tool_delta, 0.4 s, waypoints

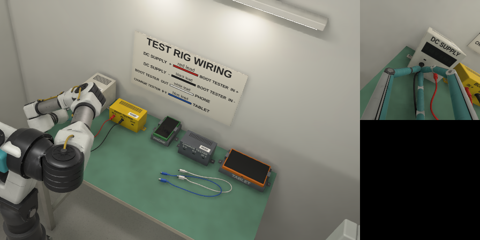R -326 1183 1298, 41 28 86, 90 1 -43, 1, tips 0 -4 200, 3 7 198, -8 6 200. Base. Camera 1233, 11 68 73, 99 -16 0

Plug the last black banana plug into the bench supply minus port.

R500504502499501500499t500506499i496494498m512487494 B500500500
